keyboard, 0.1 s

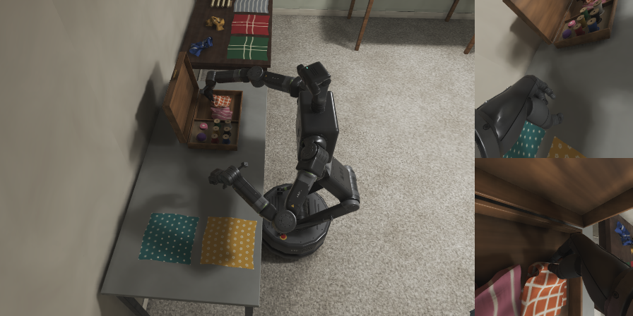R -200 1508 1705, 35 94 -3, -75 30 59, 0, tips 13 39 125, 17 52 126, 7 45 63, -10 43 56, -22 42 51. L -106 1384 933, 0 100 0, 66 0 -75, 22, tips 15 -21 125, 15 -72 126, 7 -44 74, -10 -40 66, -21 -39 59. Base. Camera 2336, -1 78 62, 100 2 0

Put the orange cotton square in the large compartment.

L> x1
